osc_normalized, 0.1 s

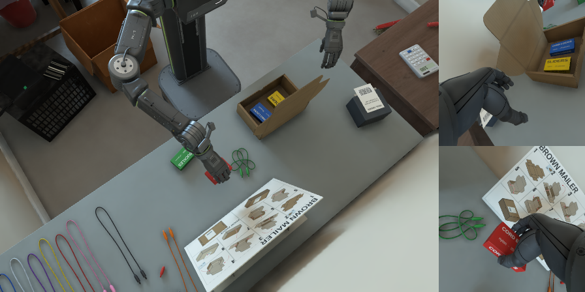R 678 -320 883, 5 1 -100, 97 22 5, 50, tips 13 9 105, 18 72 106, 3 71 105, -11 71 102, -23 73 92. L 551 241 953, 4 -3 -100, -82 56 -6, 62, tips 13 -2 104, 18 -76 105, 3 -77 105, -11 -77 102, -22 -75 92. Base. Camera 908 -492 1939, -27 20 -94, 56 83 1

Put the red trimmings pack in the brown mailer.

[-0.051, 0.058, 0.012, -0.007, -0.005, 0.107, 0.12, 0.000, 0.000, 0.000, 0.000, 0.000, 0.000, 0.000, 0.000, 0.000, 0.000, 0.000, 0.000, 0.000, 0.000, 0.000, 0.000, 0.000, 0.000, 0.000, 0.000, 0.000, -0.54, 0.000, 0.000, 0.000, 0.000, 0.000, 0.000, 0.000, 0.000, 0.000, 0.000, 0.000, 0.000, 0.000, 0.000, 0.000, 0.000, 0.000, 0.000]
